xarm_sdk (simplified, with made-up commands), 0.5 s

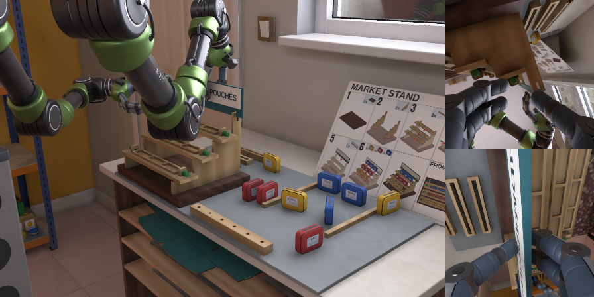R 619 37 1105, -15 25 -96, -97 17 19, 0, tips 0 -8 143, 12 7 146, -12 6 146. L 620 300 1041, 4 -96 -28, 90 -9 42, 25, tips 0 22 146, 12 -20 147, -12 -20 147. Base. Camera -421 -873 1419, 73 60 -33, 63 -78 -3
right.set_servo_cartesian([619.2, 37.1, 1105.0, 168.5, 12.3, -102.6])
right.set_gripper_position(0)
right.move_thumb(0.0, -7.9, 143.4)
right.move_index(11.5, 6.6, 145.7)
right.move_middle(-11.5, 6.5, 146.3)
left.set_servo_cartesian([620.3, 300.1, 1041.1, 123.4, 59.4, 31.9])
left.set_gripper_position(167)
left.move_thumb(0.0, 21.6, 145.9)
left.move_index(11.5, -20.4, 146.6)
left.move_middle(-11.5, -20.3, 146.9)
base.move(0.0, 0.0, 0.0)

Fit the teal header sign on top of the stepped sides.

right.set_servo_cartesian([626.9, 47.1, 1096.4, 168.6, 12.4, -102.6])
right.move_thumb(0.0, 15.2, 130.4)
right.move_index(11.5, -14.5, 133.8)
right.move_middle(-11.5, -17.5, 132.3)
left.set_servo_cartesian([620.2, 300.1, 1041.3, 123.4, 59.4, 32.0])
left.set_gripper_position(166)
left.move_thumb(0.0, 21.9, 146.2)
left.move_index(11.5, -20.3, 146.6)
left.move_middle(-11.5, -20.2, 146.9)
base.move(0.0, -0.1, 0.0)
